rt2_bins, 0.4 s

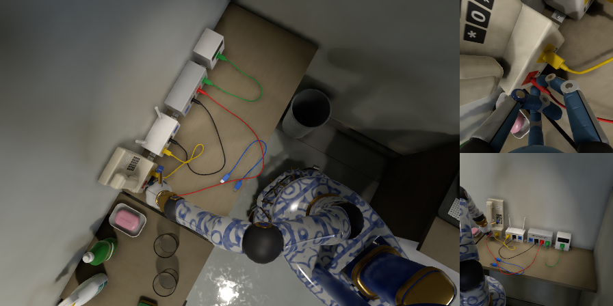R 541 413 48, 54 22 -82, -75 -32 -58, 18, tips 0 29 102, 10 3 145, -11 4 146. Base. Camera 332 203 1360, 9 -7 -99, -64 -77 -1

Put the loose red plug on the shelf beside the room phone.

0 128 129 128 129 128 119 249 128 128 128 128 128 128 128 128 128 128 128 128
